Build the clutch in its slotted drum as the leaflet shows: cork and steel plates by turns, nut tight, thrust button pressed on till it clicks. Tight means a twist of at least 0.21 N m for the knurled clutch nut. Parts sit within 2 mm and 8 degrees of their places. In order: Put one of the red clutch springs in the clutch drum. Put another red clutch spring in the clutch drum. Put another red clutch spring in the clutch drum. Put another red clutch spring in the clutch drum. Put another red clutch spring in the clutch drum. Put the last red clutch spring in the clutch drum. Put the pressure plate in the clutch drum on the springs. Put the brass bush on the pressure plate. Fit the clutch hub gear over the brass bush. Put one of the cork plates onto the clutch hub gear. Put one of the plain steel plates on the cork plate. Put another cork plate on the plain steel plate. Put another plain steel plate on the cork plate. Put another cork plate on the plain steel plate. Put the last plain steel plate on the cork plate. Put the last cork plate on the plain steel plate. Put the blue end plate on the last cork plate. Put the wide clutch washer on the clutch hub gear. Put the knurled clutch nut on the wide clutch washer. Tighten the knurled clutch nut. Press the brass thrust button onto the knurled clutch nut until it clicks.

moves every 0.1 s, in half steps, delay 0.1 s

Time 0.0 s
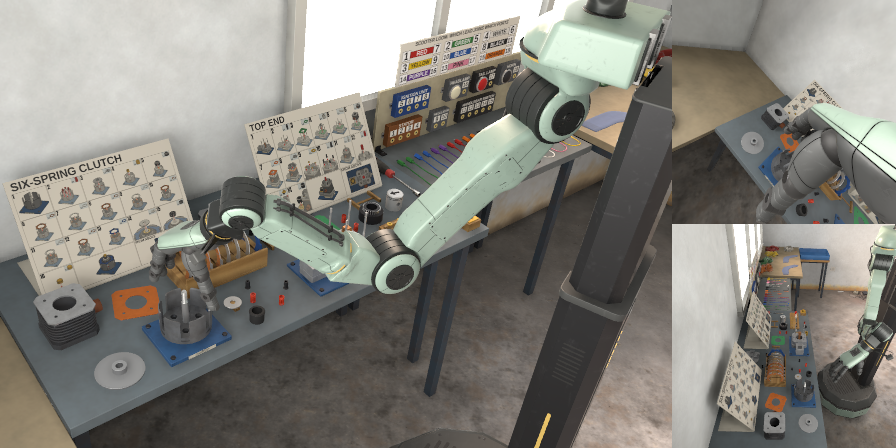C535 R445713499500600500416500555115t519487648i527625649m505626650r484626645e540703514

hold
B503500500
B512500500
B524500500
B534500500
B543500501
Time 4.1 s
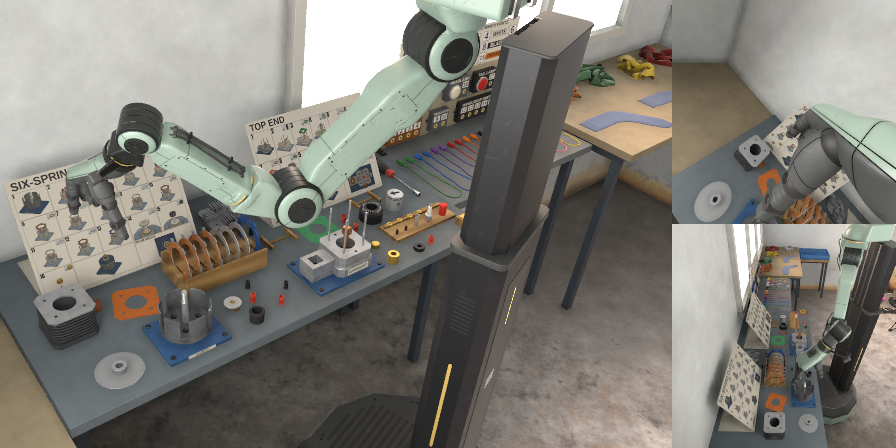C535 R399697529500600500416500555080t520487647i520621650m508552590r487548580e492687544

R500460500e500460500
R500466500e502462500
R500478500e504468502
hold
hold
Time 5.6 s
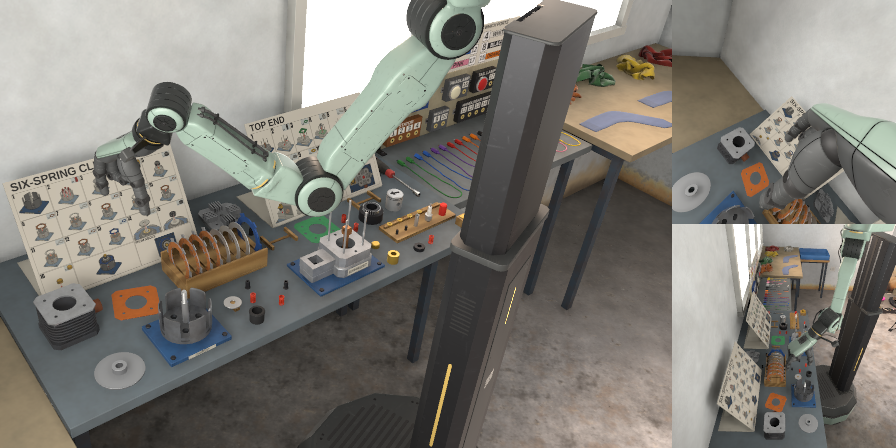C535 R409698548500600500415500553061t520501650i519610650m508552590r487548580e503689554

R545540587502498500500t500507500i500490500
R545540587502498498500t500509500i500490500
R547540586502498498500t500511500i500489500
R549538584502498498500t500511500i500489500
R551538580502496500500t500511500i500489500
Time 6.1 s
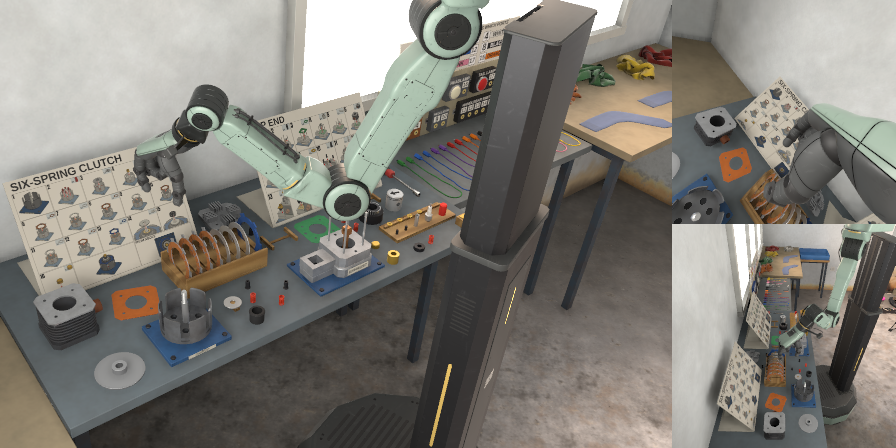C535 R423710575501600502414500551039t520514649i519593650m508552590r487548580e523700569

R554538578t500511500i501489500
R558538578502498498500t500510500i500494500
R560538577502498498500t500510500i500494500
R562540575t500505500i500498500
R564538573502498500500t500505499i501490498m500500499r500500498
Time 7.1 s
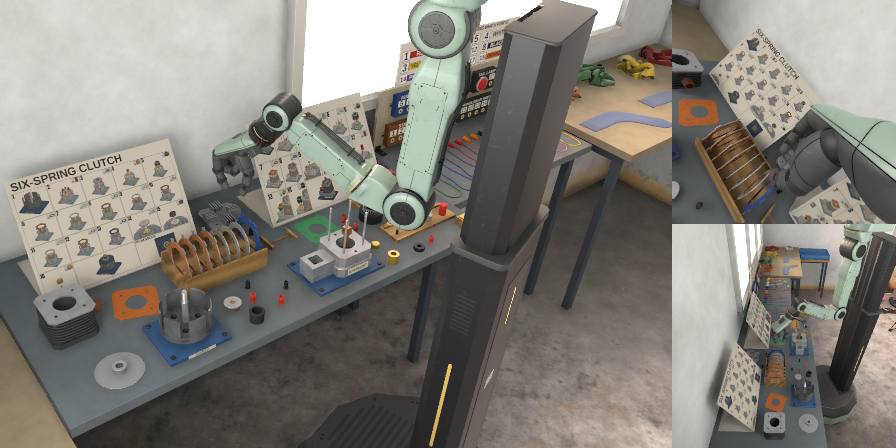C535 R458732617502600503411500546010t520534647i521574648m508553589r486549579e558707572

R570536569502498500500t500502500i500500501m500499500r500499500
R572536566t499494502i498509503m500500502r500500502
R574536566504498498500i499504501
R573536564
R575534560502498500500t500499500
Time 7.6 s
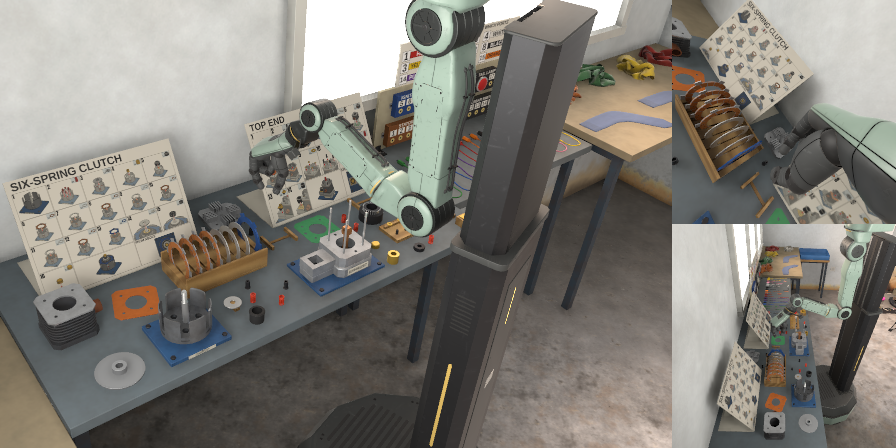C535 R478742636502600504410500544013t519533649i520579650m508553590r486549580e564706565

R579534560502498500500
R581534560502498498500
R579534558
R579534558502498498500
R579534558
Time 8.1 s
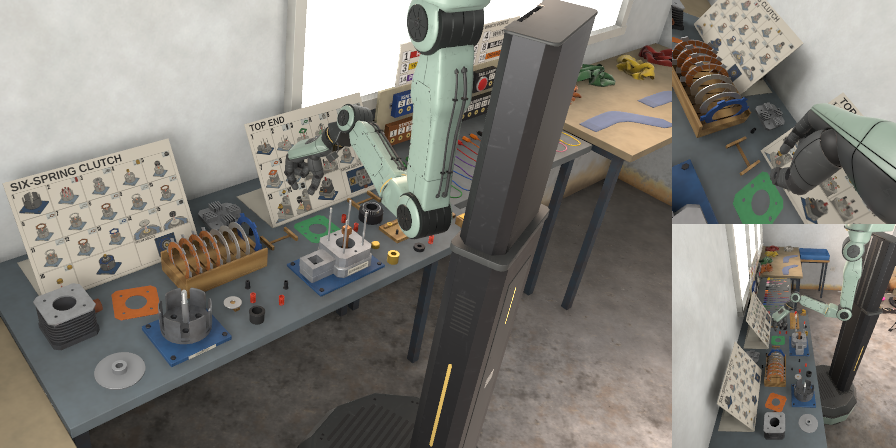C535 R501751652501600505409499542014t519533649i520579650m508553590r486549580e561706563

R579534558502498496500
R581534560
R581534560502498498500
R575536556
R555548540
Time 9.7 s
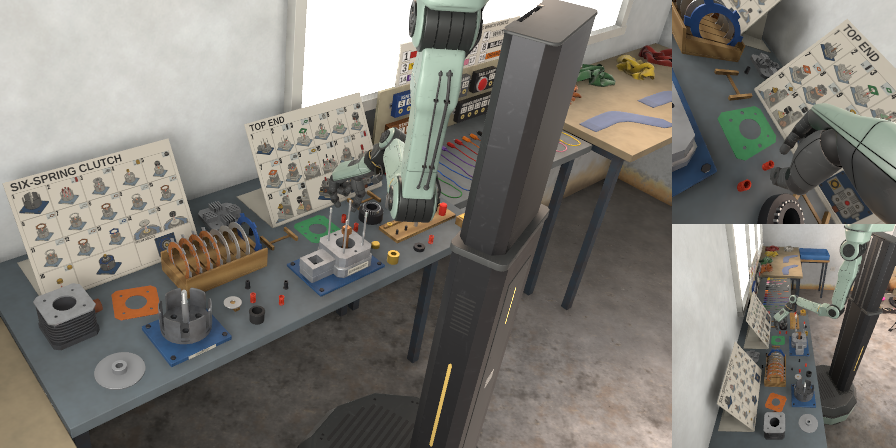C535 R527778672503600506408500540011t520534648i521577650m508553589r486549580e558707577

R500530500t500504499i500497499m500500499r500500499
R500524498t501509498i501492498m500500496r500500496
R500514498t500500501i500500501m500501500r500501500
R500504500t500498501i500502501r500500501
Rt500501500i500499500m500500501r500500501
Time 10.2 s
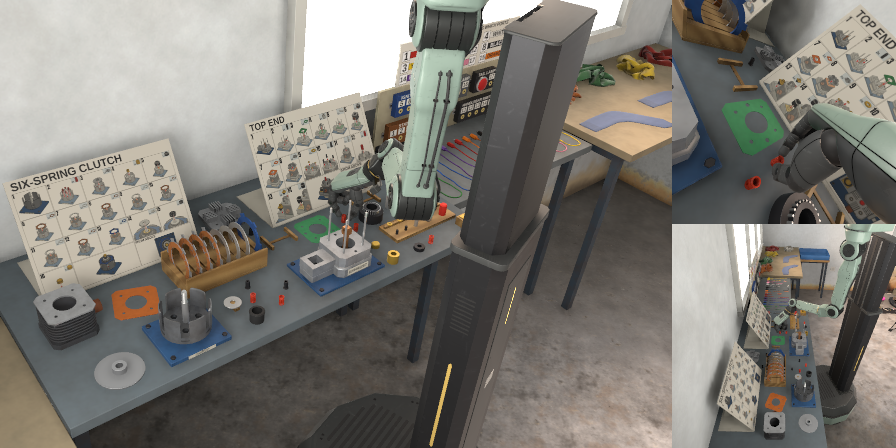C535 R527785672503600506408500540006t520538648i521574650m508552588r486548578e558707578

Rt500500501i500499500m500500501r500500501
Rt500504500i500497500
Ri500498501
Rt499505500i500496500
Ri500496500
Rt500499500i500499500
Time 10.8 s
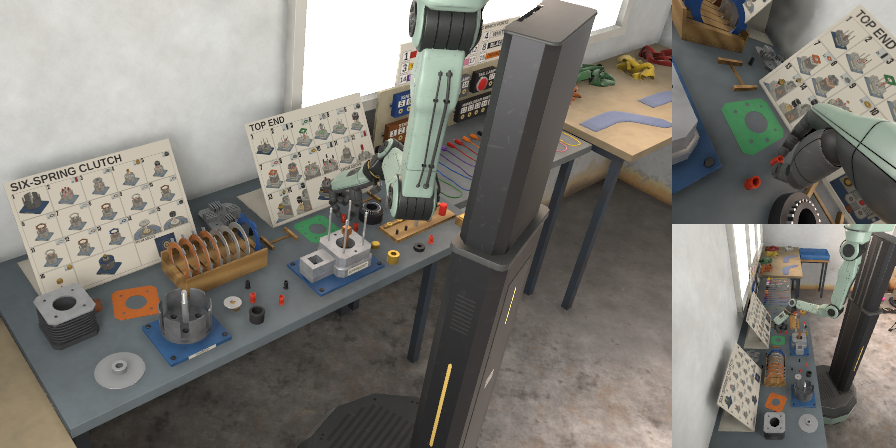C535 R527785672503600506408500540002t519541649i521572650m508553589r486549580e558707578

Rt501503499i501496499r500500499
Rt501507497i501492497m500500496r500500497
Rt501510497i501490497r500500496
Ri501491497
Rt501510497m500500496r500500497
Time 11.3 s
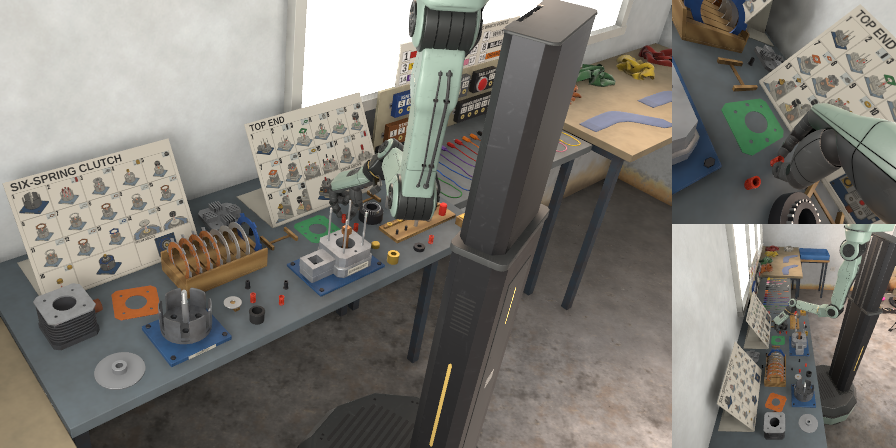C535 R527785672503600506408500540000t520542648i521570650m508553586r486549576e558707578

Rm500500496r500500497
Rr500500497
R500496500m500500496r500501497
R500476500r500501497
R498454498500498500500
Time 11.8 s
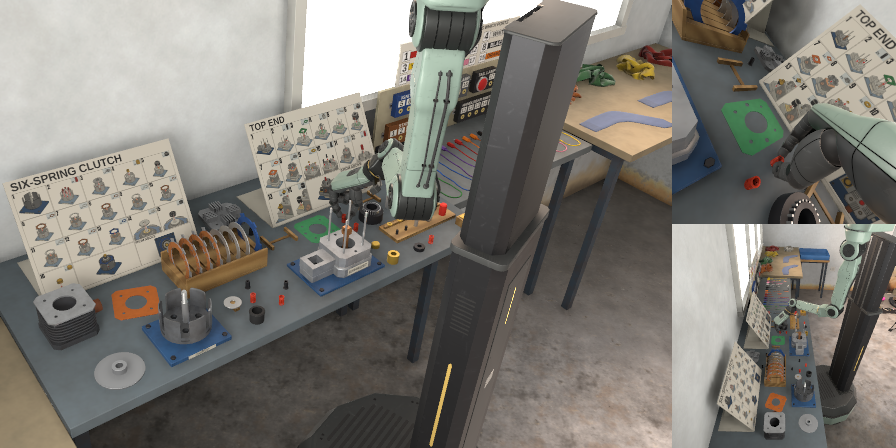C535 R527784672503600506408500540000t520542648i521570650m508553581r486549572e558707577

R493438491500494500500m500500497r500501497
R482432477498488500500
R462450453498476502500
R444474428498464502500m500501498r500501498
R437484417496460500500
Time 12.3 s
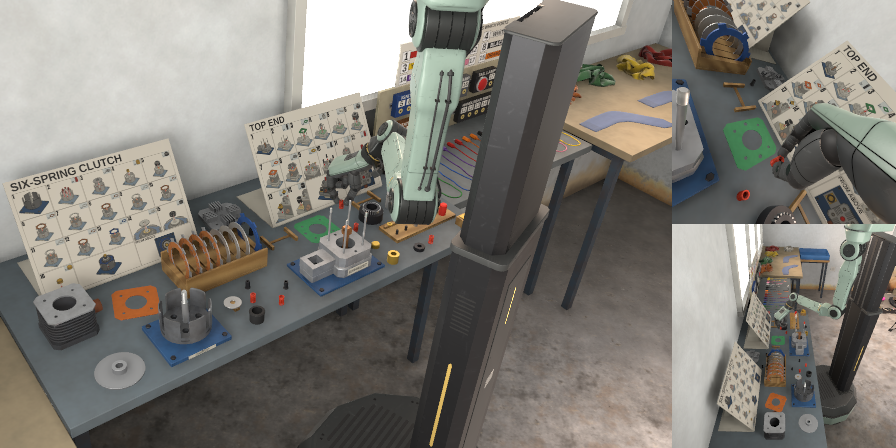C535 R521769664502600507404500527000t520542648i521570650m508553577r486550569e558707571

R435486415496458502500
R435486415496456504500
R437486415496458504500
R435484415498458504500
R435484415498458506500
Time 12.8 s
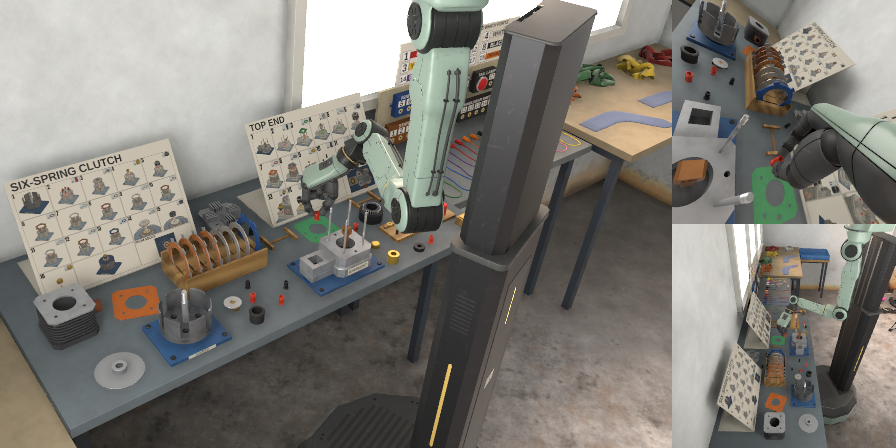C535 R505765643499600505400499491001t520542648i521570650m508554576r486551567e560707566

R437486415498458506500
R435486415501456508500
R435484415501456508500
R437484415499458508500
R435484415499458508500
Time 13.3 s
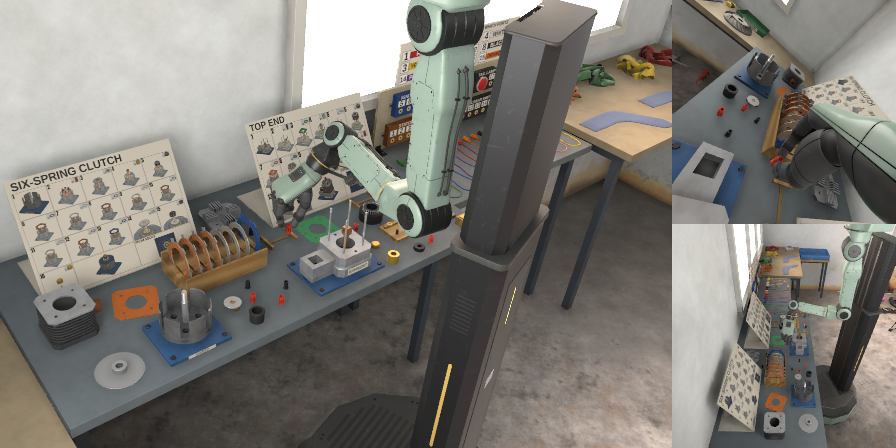C535 R485760617492600505414495449001t520542648i521570650m508554576r486551567e563706565

R435484417497458508500
R435486417496458506500
R435486417496458504500
R433484415496458504500
R433484415495458506500
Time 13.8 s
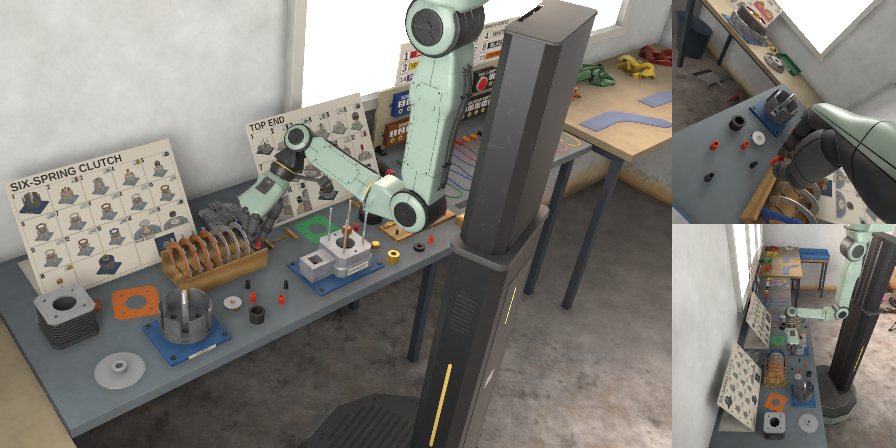C535 R469756596487599501438492422001t520542648i521570650m508554576r486551567e559707571

R435484415494458504500
R435484417494458504500
R433484417494456504500
R433484417494458502500
R433484415496458502500
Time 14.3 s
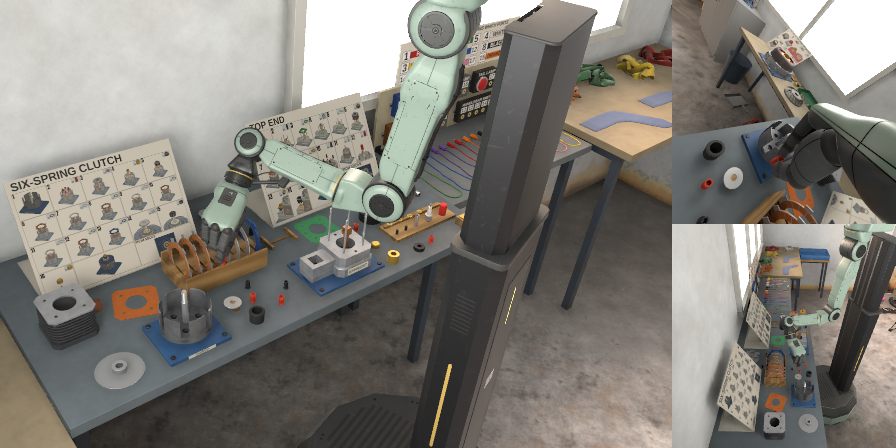C535 R449751571486599491478488403001t520542648i521570650m508554576r486551567e537704578

R433482415496458502500
R433482415494458502500
R435488419494460502500
R449510438496468502500
R467532459496478502500
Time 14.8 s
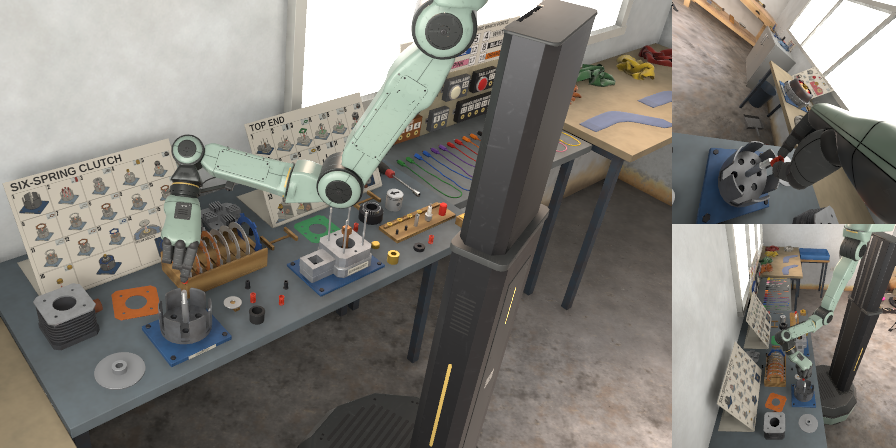C535 R433748550489598484514486402001t520542648i521570650m508554576r486551567e515697577

R484542479
R496540494
R500524500500500500500
hold
hold
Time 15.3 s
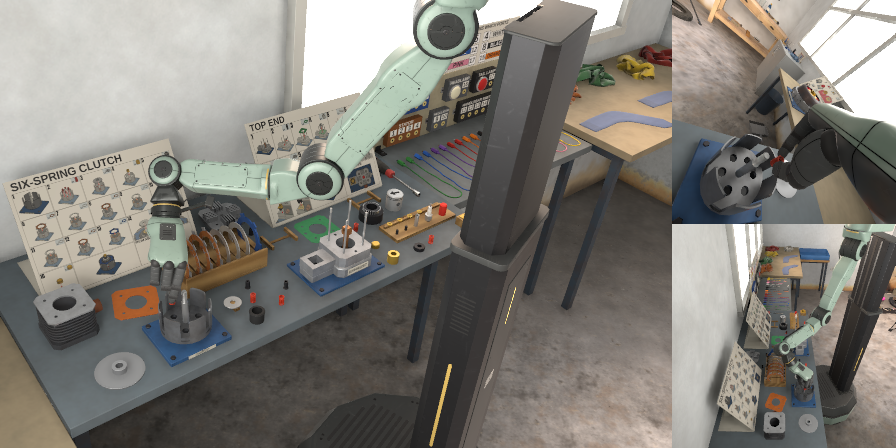C535 R428757544491598482523484404001t520542648i521570650m508554576r486551567e506693576

hold
R502520498
R502538498500502502500
R500548500
R500550500t502509498
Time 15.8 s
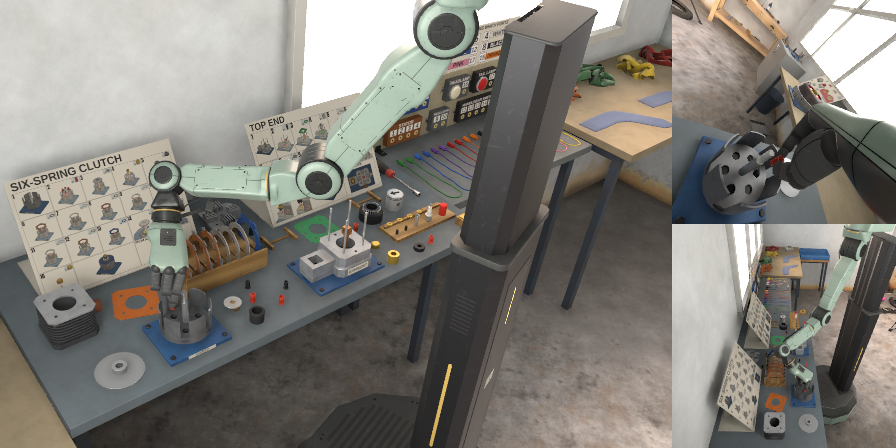C535 R428763544490598482523485404001t520542648i521570650m508554576r486551567e505692576

R500546500500500500500
R500538500
R500520500
hold
hold
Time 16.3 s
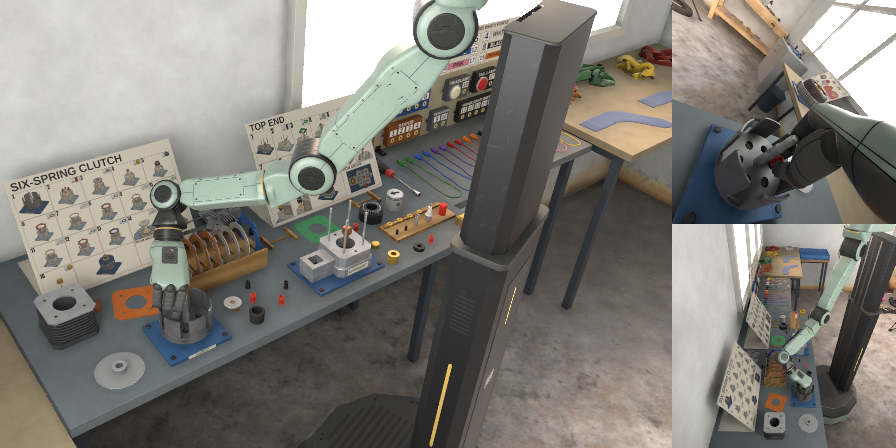C535 R428772544490598482523484404001t520542648i521570650m508554576r486551567e502690576

hold
R498504500
R498508498
R498508498
R498506500
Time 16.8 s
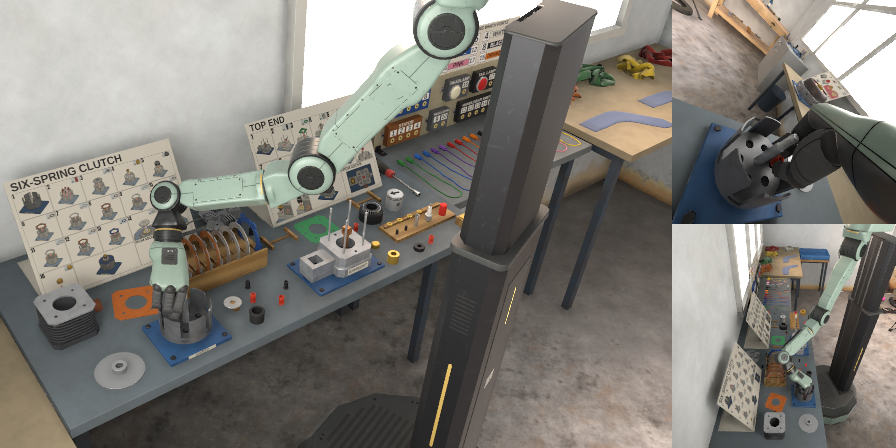C535 R428773543490598482523484404001t520542648i521570650m508554576r486551567e501689576

R500504502
R502502504
R502504502
R500506500
hold
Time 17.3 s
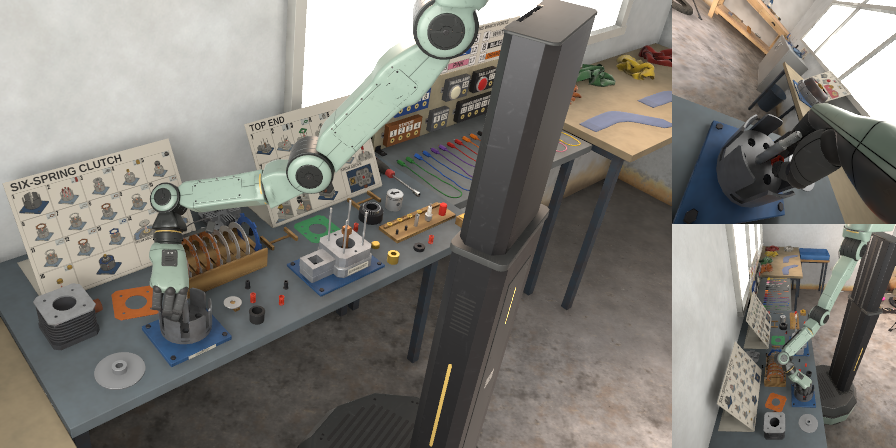C535 R428775544490598482523484404001t520542648i521570650m508554576r486551567e500689576

hold
hold
Rt501505499i501496499
Rt499500500i500499500
Rt500499500i500501500
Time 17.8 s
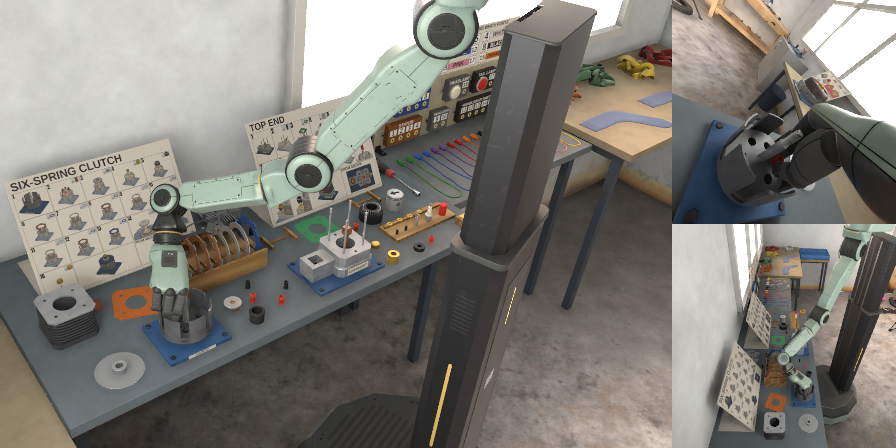C535 R428775544490598482523484404001t520542649i522570650m508554576r486551567e500689576

hold
Rt501499500i500501500
Ri500501500
Rt500498500i499502500
hold
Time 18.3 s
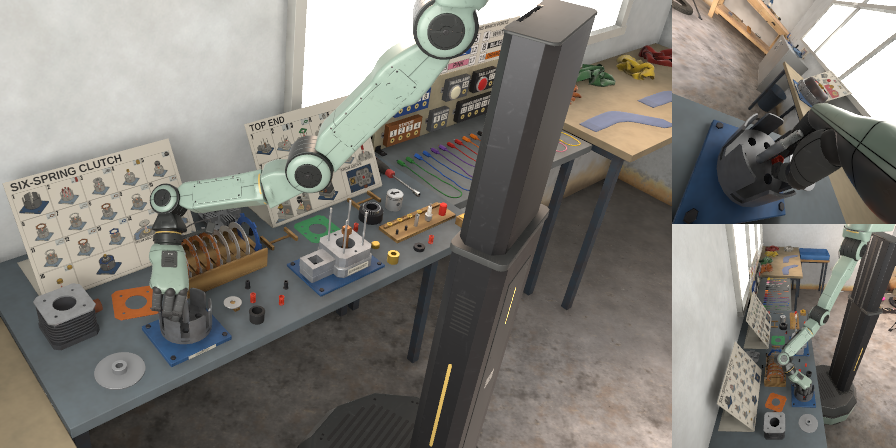C535 R428775544490598482523484404004t521540649i521572650m508554576r486551567e500689576

Ri500501500m500500502r500499502
Ri500501500r500499506
Rm500499508r500499508
Rm500499505r500499507
Rt499499500m500499509r500499506
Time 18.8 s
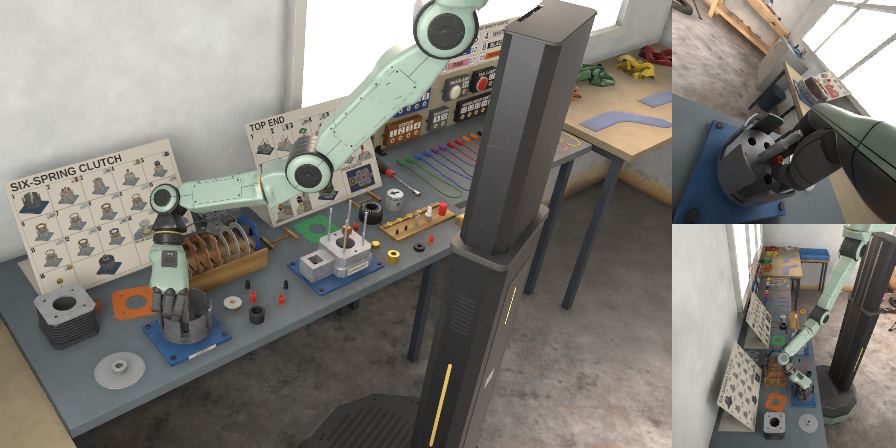C535 R428775544490598482523484404006t520538649i521574650m508553581r486550574e500689576

Rr500499505
Rm499500506
R500498500
R500492500
R502480500m500500501
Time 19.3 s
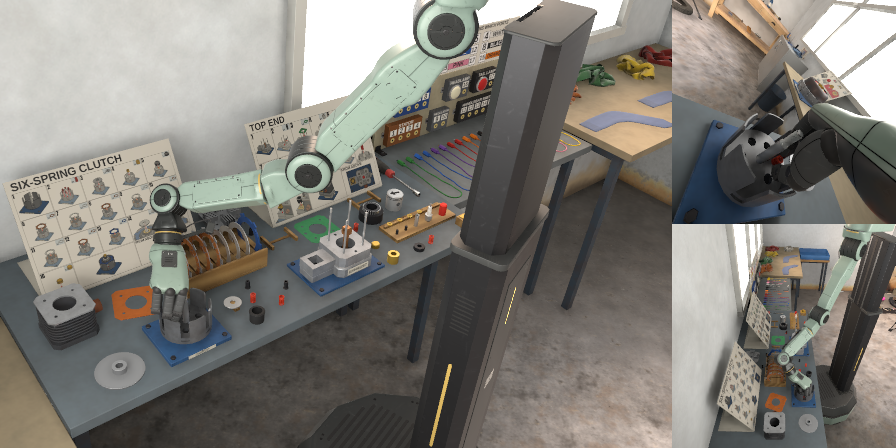C535 R428775544490598482523484404007t520538649i521574650m508553589r487549579e501689576

R502464500
R500450500t500497500i499504500
R500440500t500495500i499506500
R502432500i499505500
R502422502
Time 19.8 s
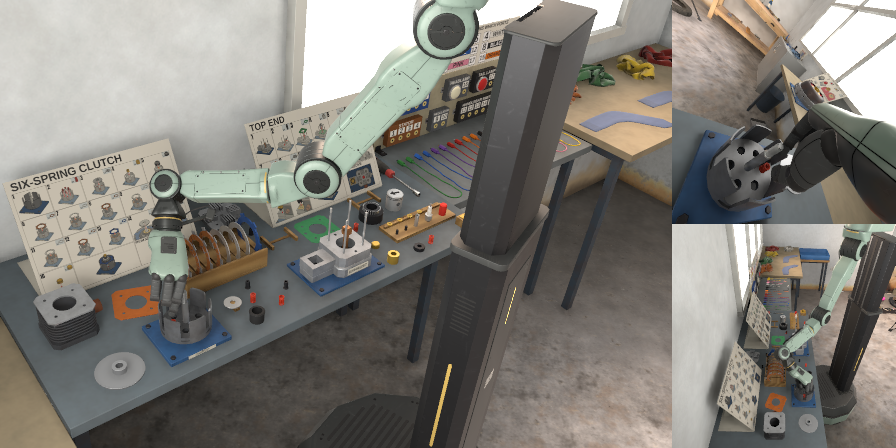C535 R428764544490598482523485404010t519535649i521577650m508553590r487549579e505692576

R517434515502506498500
R537464533504512498500
R556496548506518496500
R567516559506522496500
R573524564508522497500
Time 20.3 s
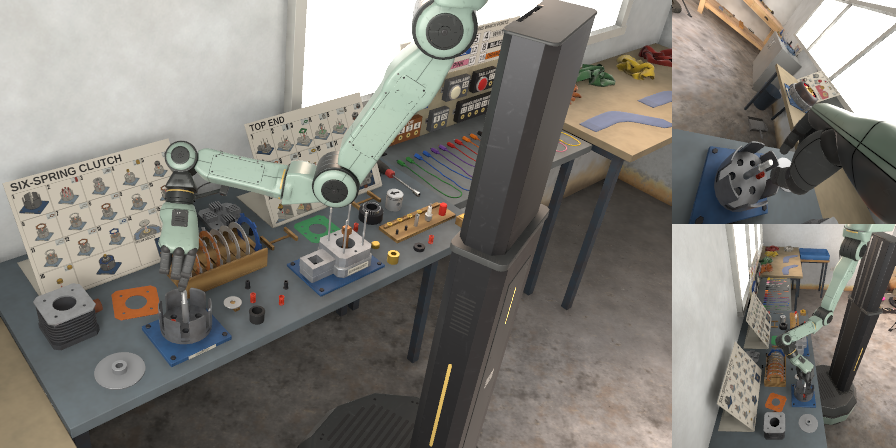C535 R437751552489599487512488401014t519533649i520579650m508553590r487549580e522700577

R575526564508522495500
R573526562508524495500
R571528562510524495500
R571528564510522495500
R573528564508522495500
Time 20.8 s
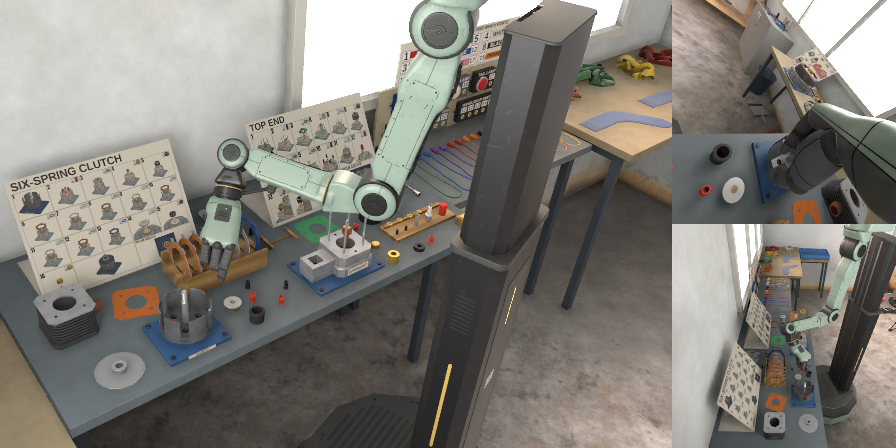C535 R458758570490599496489495401014t519533649i520579650m508553590r487549580e545706576

R560538551508518495500
R537556531506512496500
R517560517504506496500
R504552506
R500534502502500500500
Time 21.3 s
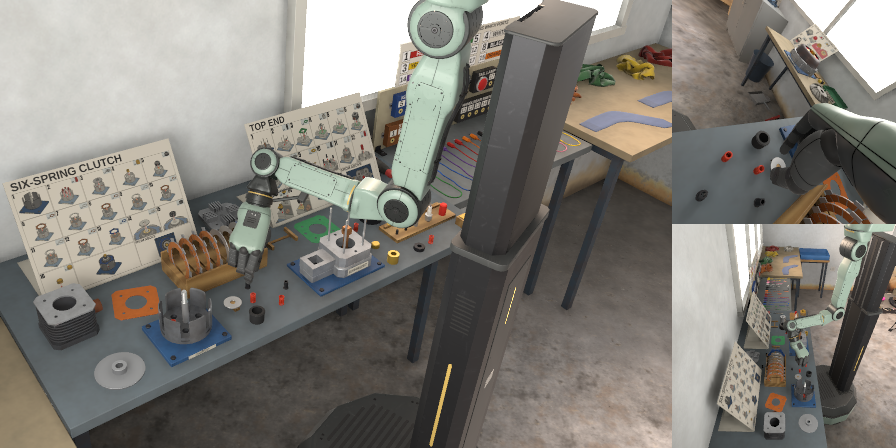C535 R469771580494600501477499403014t519533649i520579650m508553590r487549580e552707574

hold
hold
hold
hold
R500514498t500502500i500498500
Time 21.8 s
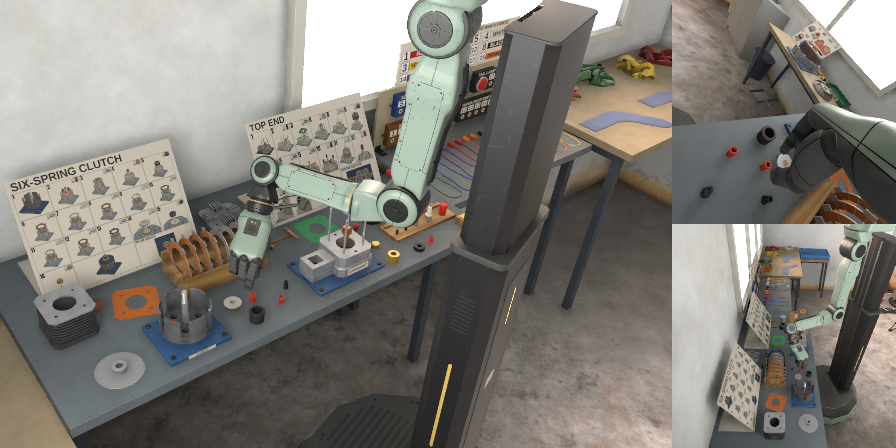C535 R470774580493600502477500403014t519533649i520579650m508553590r487549580e552707574

R502528496t501506499i501495499m500500499r500500499
R502534496t500502500i500498500m500499500r500499500
R502534498t500502500i500498500m500499500
R502530500t500504499i501495499m500500498r500500498
R500524500t500499500i500501500m500501500r500500501
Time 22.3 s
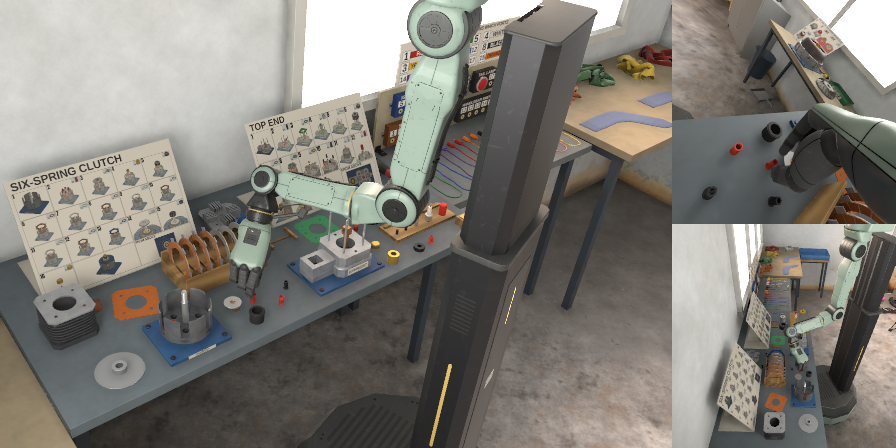C535 R470782580494600501477500403009t520536648i521576650m508552589r487548579e551707574

R500514500t500499500i500502500r500500501
Ri499503501
R500500500m500500501
Ri500499500
Rt500504501i501496500
Ri501494500
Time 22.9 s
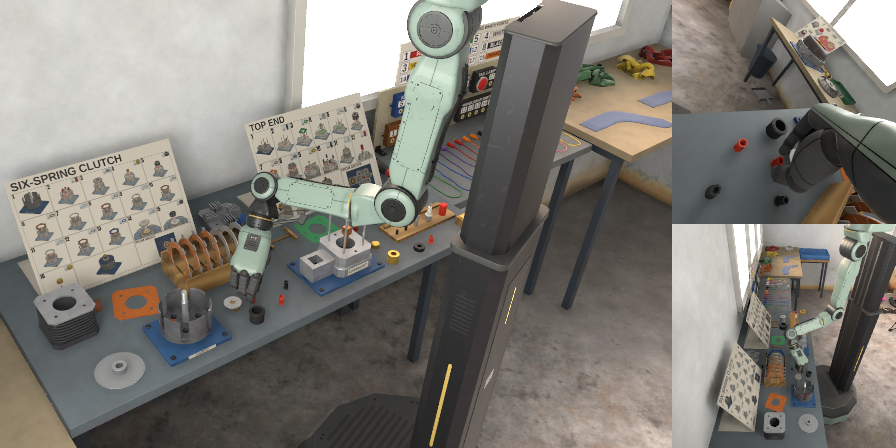C535 R470785580493600502477500403009t520536648i521576650m508553590r487548580e551707575

hold
Rt500506500i500494500
Rt499506500i500494500
Rt500503499i500498499
Rt500506498i501494498m500500498r500500498
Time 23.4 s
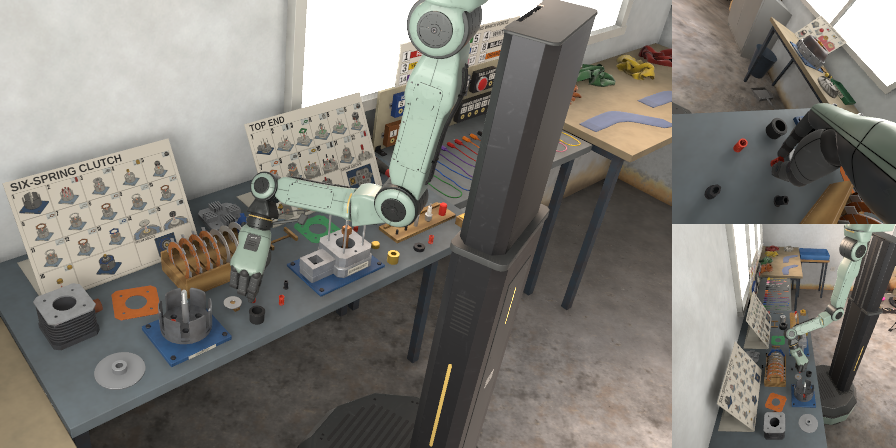C535 R470784580493600502477500403001t519541650i521570651m508553590r487548580e551707575

Rt501510496i501491496m500499496r500500496
Rt501511496i502489496
Rt502511496i502488496m500500496r500500496
Rt502511497m500500496r500500497
Rm500500496r500500497
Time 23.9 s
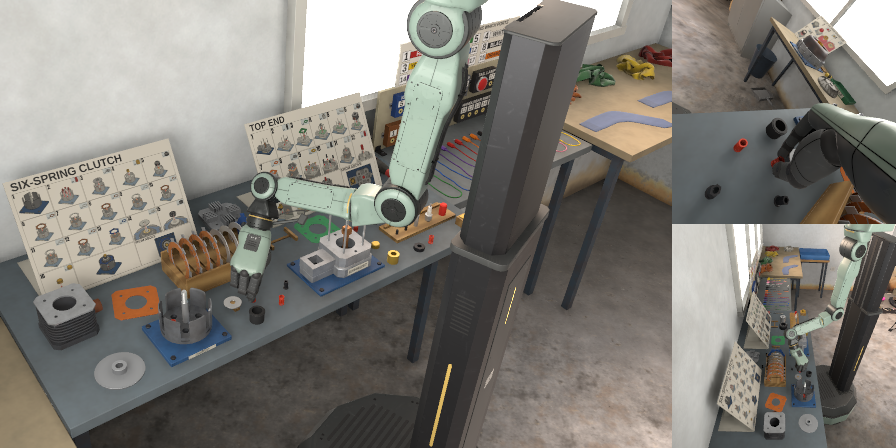C535 R470785580493600502477500403000t519542648i522569650m508552584r487548575e551707575

Rm500500496r500501497
hold
R500496500t502512497m500500496r500501497
R500480500
R500460500m500500497r500501497
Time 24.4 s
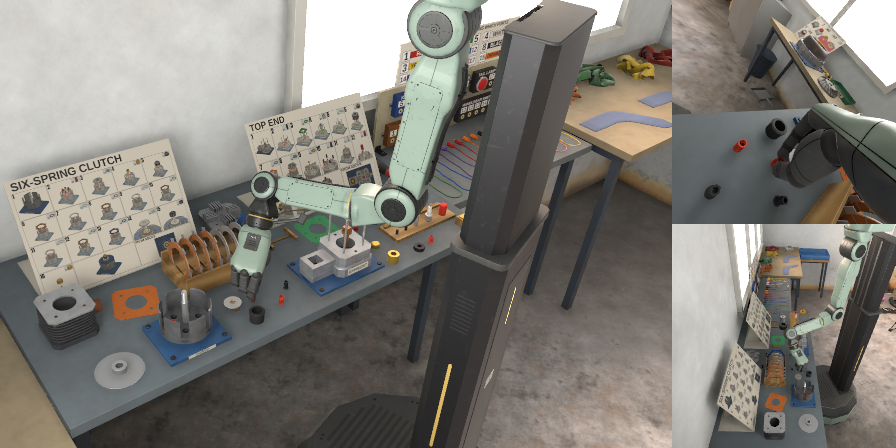C535 R470783580493600502477500403000t519542649i522569650m508552579r487549570e552707574

R496440496m500501497
R487428491500502502500
R466436475498506504500r500502499
R442448459496510506500
R430454452496512506500
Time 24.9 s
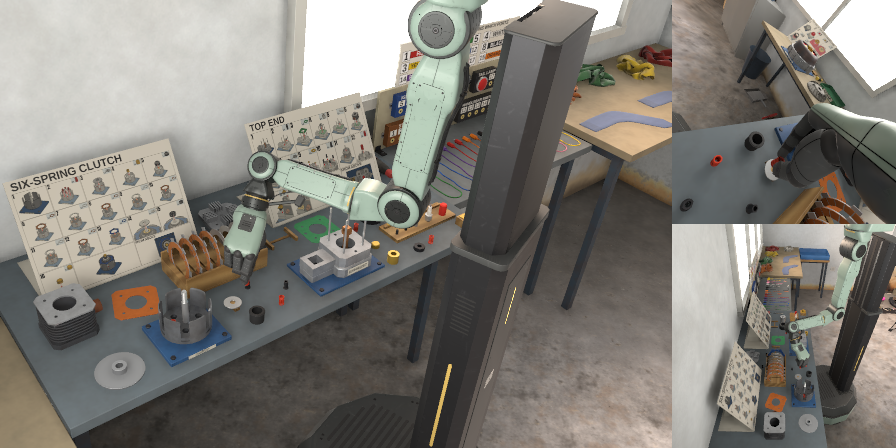C535 R462766574490599502473499404001t519542649i522569650m508554576r486552568e551707574

R430458450495512508500
R430458450495512510500
R432456449497512508500
R430456450497512510500
R430458450497512510500
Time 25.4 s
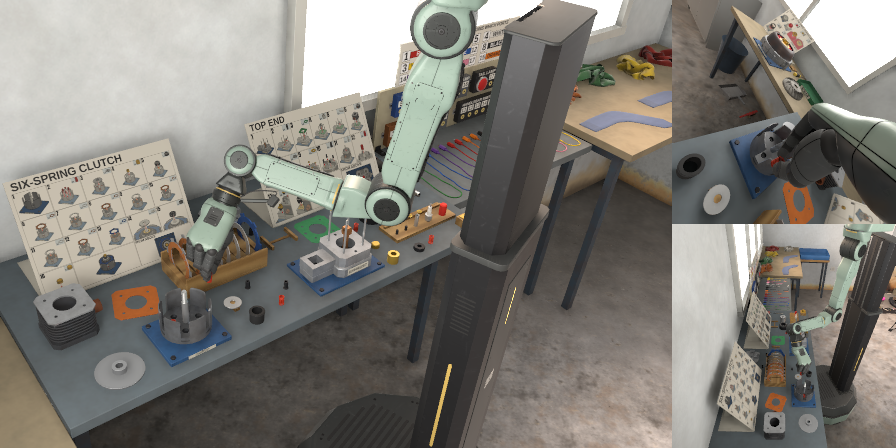C535 R444755562484599501463495407001t519542649i522569650m508554576r486552568e545706574

R432464453497512510500
R440480457497510508500
R460516471496508506500
R479550486
R494564495
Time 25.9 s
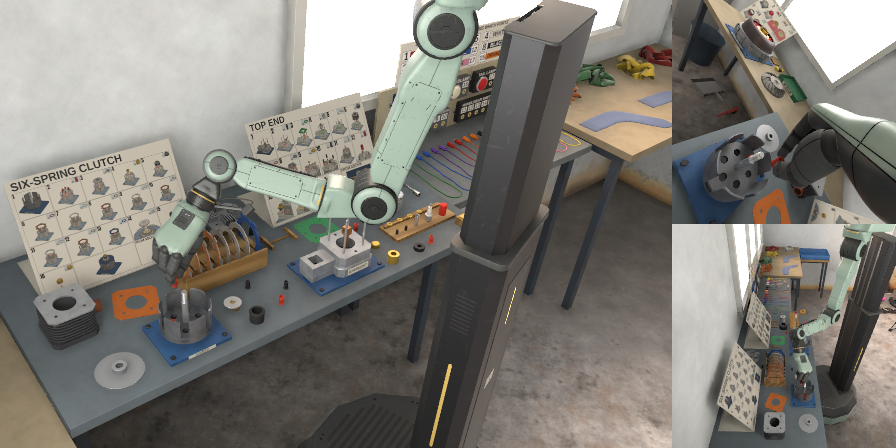C535 R429754551478598500455490411001t519542649i522569650m508554576r486552568e536704573

R500562500t504511497i502490497m500501500
R502558502
R500554500
R500546500
R502538500
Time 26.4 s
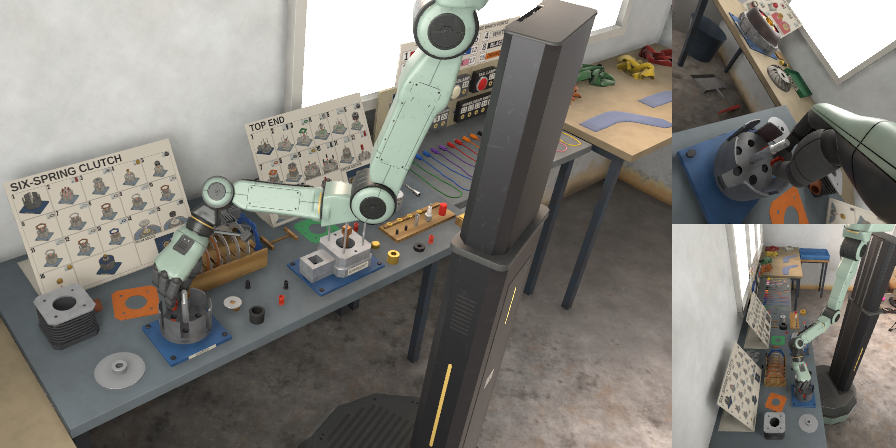C535 R428770550478597500455490411001t520542649i522570650m508554576r486552568e535704573

R502522500
hold
hold
R496502502
R492504503
R494506502
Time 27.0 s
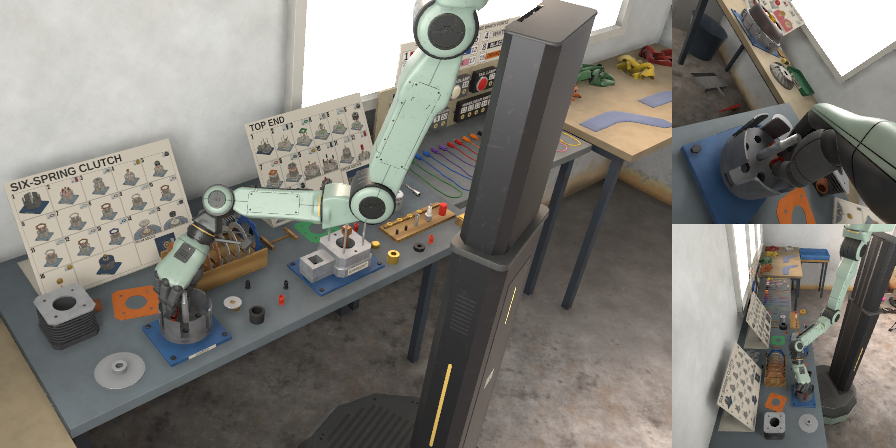C535 R428773551477597500455490411001t520542649i522570650m508554576r486552568e535704573

R498506502
R502502500
R504502500
R502504500
R500506500
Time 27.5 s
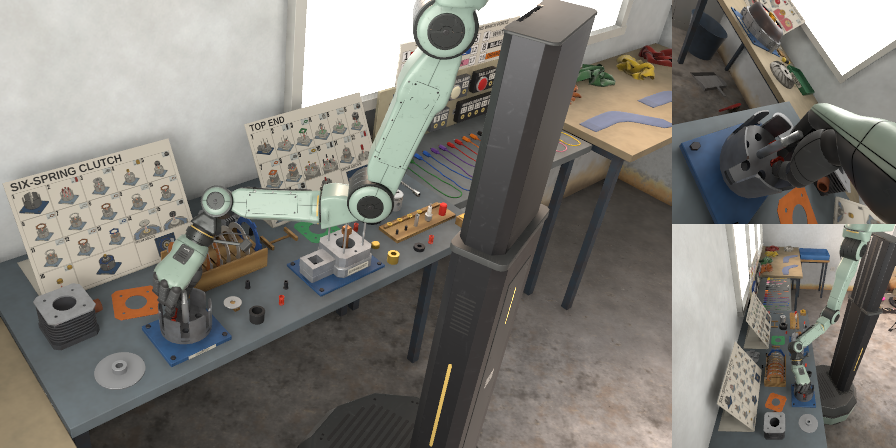C535 R428774551477597500455490411001t520542649i522570650m508554576r486552568e534704573

hold
hold
hold
Rt501506498i500494498
Rt499500500i500499500
Rt500499500i500501500
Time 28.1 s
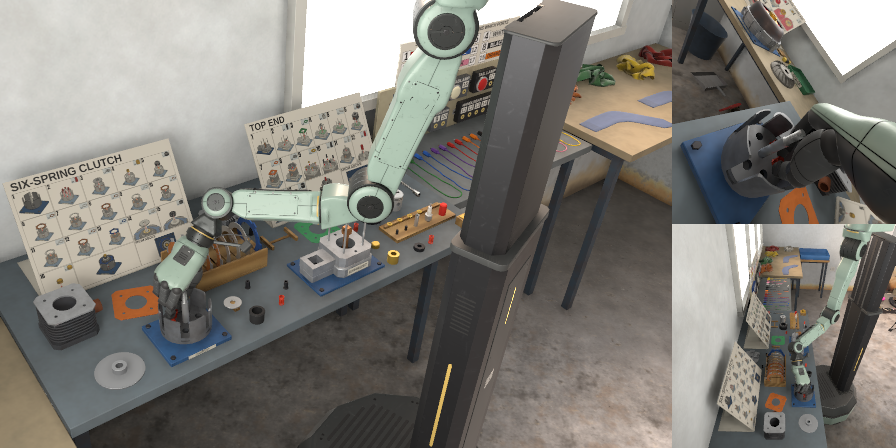C535 R428775551477597500455490411002t520541649i522570650m508554576r486552568e534704573

hold
Rt501499500i500501500
Ri500501500
Rt501497500i500504500
Rt500497500
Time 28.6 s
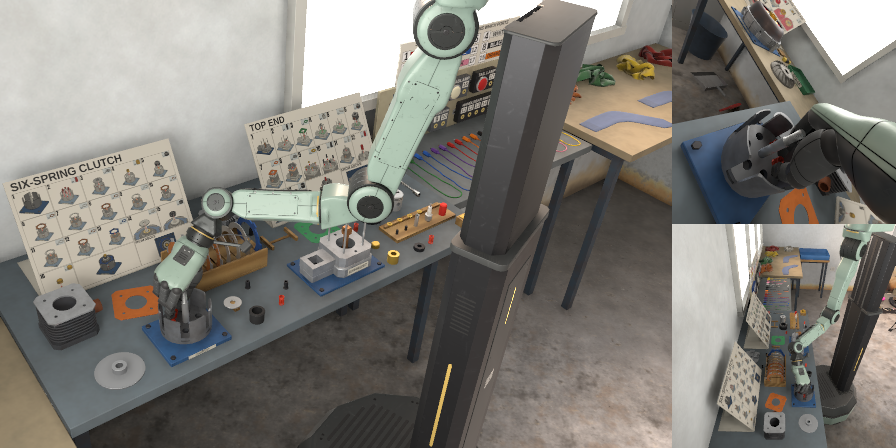C535 R428775551477597500455490411005t520539649i522572651m508554576r486552568e534704573

Rt500498500i500502500m500500502r500499502
Ri499500500m500498505r500498506
Rt499501500m500498509r500499506
Rm500499505r500499507
Rm500498505r500499506
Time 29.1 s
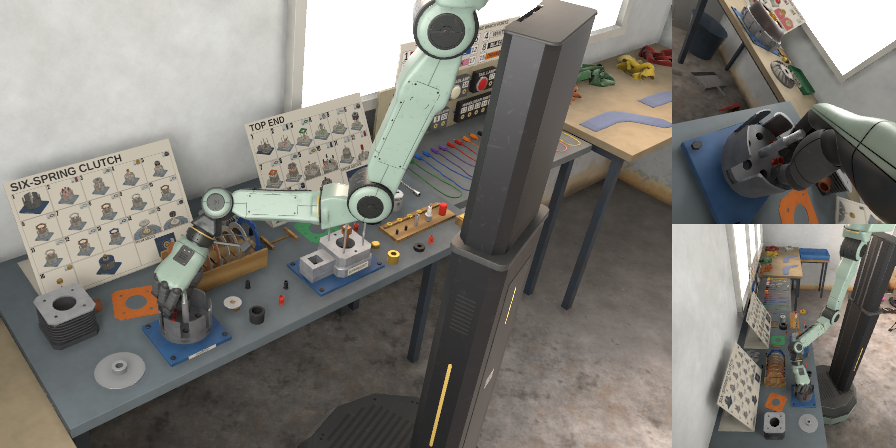C535 R428775551477597500455490411007t520537649i521574651m508552583r487550574e534704573

Rm500499504r500498505
Rm500499504
R500498500m500500503
R500492500m500501502r500500501
R500480500m500501502
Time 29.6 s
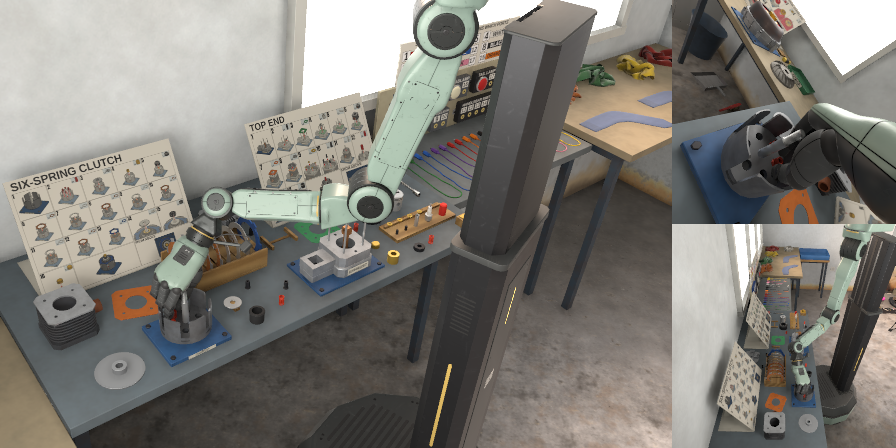C535 R428774551477597500455490411006t519538649i521574650m508551588r487548579e534704573

R500462500
R500448500t500498500i499502500
R500438500t500495500i499505500
R506432505500502500500
R515432517500508498500
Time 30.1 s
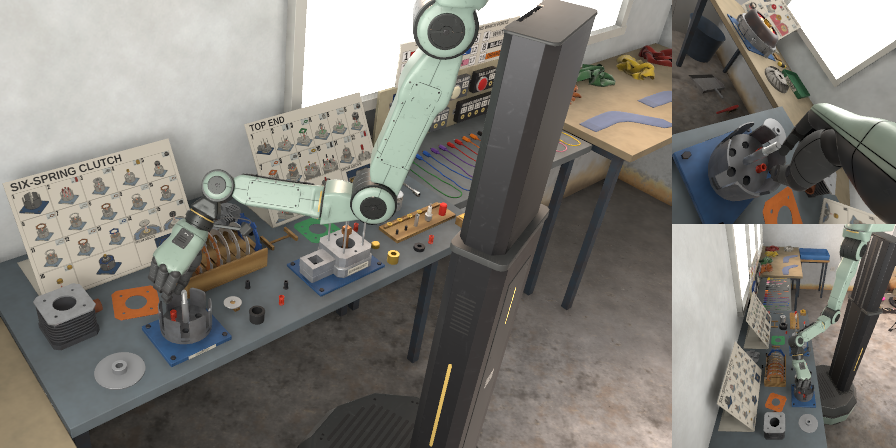C535 R428761551477597500455490411010t519535649i520577650m508552589r487548580e536704573

R533446535500514494500
R555468558499522492500
R568484573501528490500
R570490575501530490500
R570490575501528490500
